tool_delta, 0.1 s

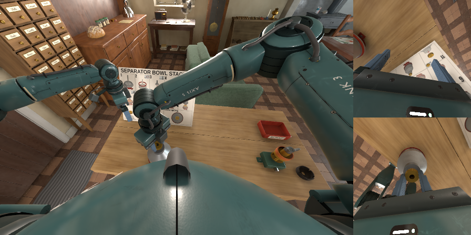R -72 409 209, 1 100 0, 62 0 79, 32. L -247 418 393, -1 100 0, -52 0 86, 110. Base. Head 0 50. Camera 570, 0 77 64, 100 0 0

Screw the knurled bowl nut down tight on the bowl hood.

R501501500500501556490 L500500499 B500500500
